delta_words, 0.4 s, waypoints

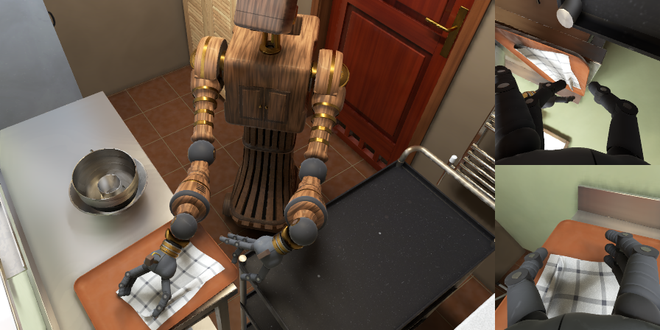R -296 1106 422, -49 41 -77, -86 -7 51, 93, tips 0 -59 146, 23 50 147, 0 52 147, -23 52 147. L -18 1111 521, -73 67 -14, 49 37 -79, 35, tips 0 27 145, 23 -100 132, 0 -26 146, -23 -100 132. Camera 1180, 0 77 64, 100 0 0

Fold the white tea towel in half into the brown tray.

R down 14 ccw 1 tipleft 1 close 27t500513499i500485500m500483500r500483500 L right 0 tipaway 0 close 1t500500500i500496496m500500500r500496496
